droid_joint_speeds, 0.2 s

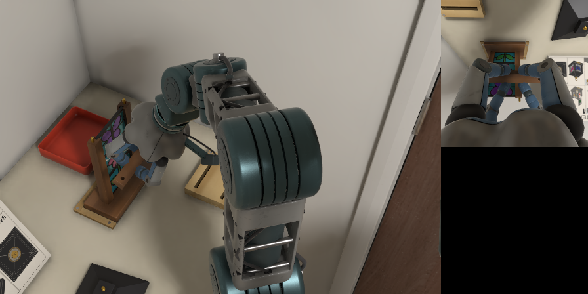R joints -16 49 -6 132 -25 35 -78, 562 -30 194, 43 14 -89, 39 87 32, 30, tips 0 -24 155, 24 0 155, 0 25 156, -25 0 156. Torso joints 583. Base. Camera -13 368 1064, 43 -46 -77, -72 -69 1

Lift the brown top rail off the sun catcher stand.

[-0.04, 0.00, 0.22, 0.45, 0.26, -0.53, -0.32, 0.91, 0.000, 0.000, 0.000, 0.000, 0.000, 0.000, 0.000, 0.000, 0.000, 0.000, 0.000, 0.000, 0.000, 0.000, 0.000, 0.00]
